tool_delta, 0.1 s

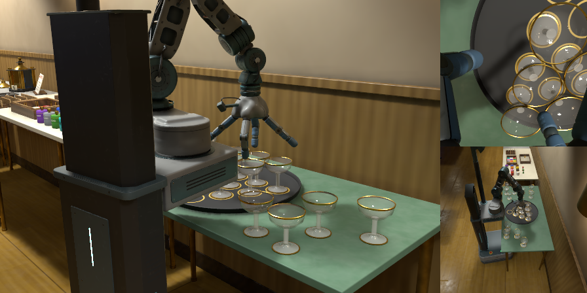R 84 362 1336, 0 100 0, 28 0 96, 106, tips 0 -62 157, 130 0 132, 0 62 158, -130 0 132. Base. Camera 1227, 0 26 97, 100 2 0

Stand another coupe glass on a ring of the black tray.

R458465500500500501501t500500500i500500500m500500500r500500500 B500500500
